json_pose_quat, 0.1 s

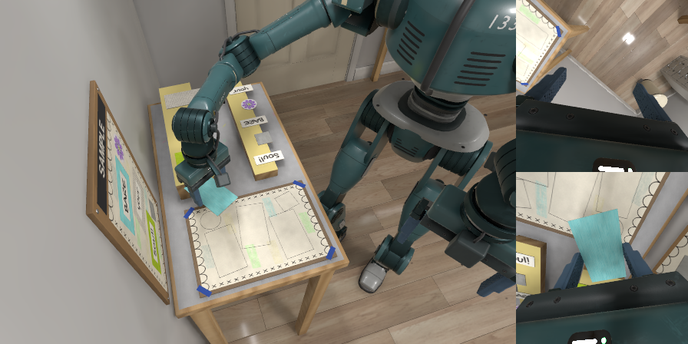R 521 -266 103, 0 1 -100, 100 1 0, 65. L 440 180 268, 0 0 -100, 0 100 0, 110. Base. Camera 752 110 728, -44 -42 -80, -67 74 -2
{"right": {"position": [0.521, -0.266, 0.103], "rotation": [0.003, -0.704, -0.710, -0.003], "gripper": 0.065}, "left": {"position": [0.440, 0.180, 0.268], "rotation": [0.000, -0.001, 1.000, 0.000], "gripper": 0.110}, "base": [0.000, 0.000, 0.000]}

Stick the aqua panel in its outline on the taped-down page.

{"right": {"position": [0.548, -0.221, 0.082], "rotation": [0.003, -0.774, -0.633, -0.003], "gripper": 0.056}}
